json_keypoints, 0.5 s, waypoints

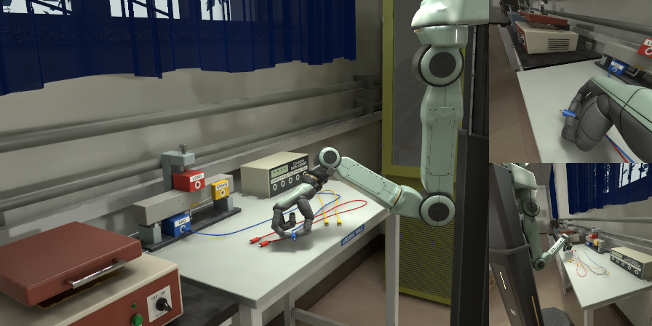R 506 0 881, 7 43 -90, 99 -14 0, 1, tips 23 40 128, 25 68 131, 8 53 78, -13 50 70. Base. Camera 822 1206 1387, -15 -96 -22, -98 17 -6
{"arm": {"points": [498.2, -52.0, 989.3, 495.8, 1.3, 881.4, 516.4, -1.7, 881.4], "thumb": [22.5, 40.2, 128.1], "index": [24.9, 67.7, 130.6], "middle": [8.4, 52.6, 78.0], "ring": [-13.4, 49.7, 69.7]}, "base": [0.0, 0.0, 0.000]}

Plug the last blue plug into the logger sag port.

{"arm": {"points": [485.8, -73.1, 993.1, 488.6, -19.8, 885.2, 508.0, -24.5, 885.2], "thumb": [23.3, 45.3, 126.0], "index": [25.0, 62.7, 128.5], "middle": [8.4, 53.4, 76.7], "ring": [-13.4, 52.1, 66.9]}}
